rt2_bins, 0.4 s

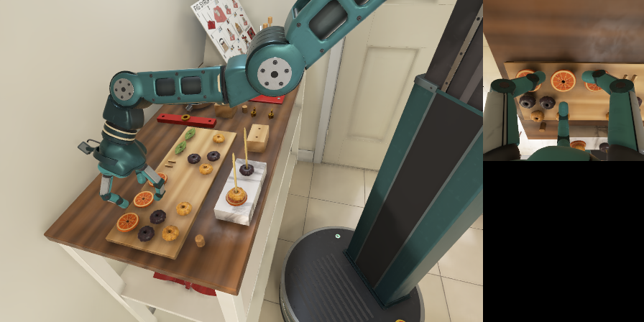R 593 -177 889, 0 0 -100, -91 -40 0, 68, tips 0 -42 152, 37 21 152, -37 21 152. Base. Camera 478 296 1356, -20 -70 -69, -94 34 -7

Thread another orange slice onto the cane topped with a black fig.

0 129 127 113 128 128 128 160 128 132 128 124 126 128 132 126 128 128 128 128
